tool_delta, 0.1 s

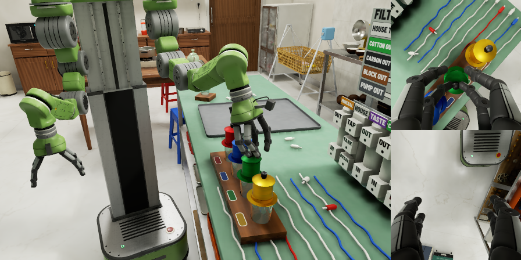R -478 519 798, 0 100 0, 92 0 40, 126, tips 18 -74 147, 18 74 147, -18 74 147, -18 -74 147. L 155 396 701, 25 94 -23, -67 0 -74, 30, tips 19 23 146, 18 -23 147, -18 -13 149, -18 14 149. Base. Camera 579, -2 42 91, 100 4 0

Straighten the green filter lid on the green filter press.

R500500500 L499500501501499500501t500500500i500500500m500513495r500487495 B500500500
